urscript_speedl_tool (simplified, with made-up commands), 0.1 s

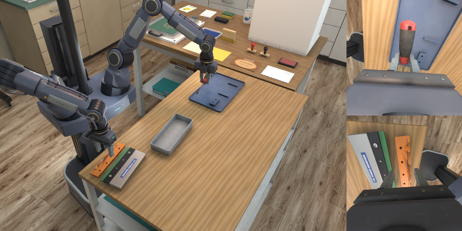R -281 928 821, 1 100 0, -89 1 45, 55. L 176 894 1295, 3 100 4, 91 -1 -42, 26. Camera 996, 0 66 75, 100 -1 0

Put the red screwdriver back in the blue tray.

right: speedl(in_tool([0.000, 0.000, 0.000, 0.00, 0.00, 0.00]), a=5)
right: rq_move(128)
left: speedl(in_tool([0.222, 0.022, 0.131, 0.01, 0.02, 0.47]), a=5)
left: rq_move(254)
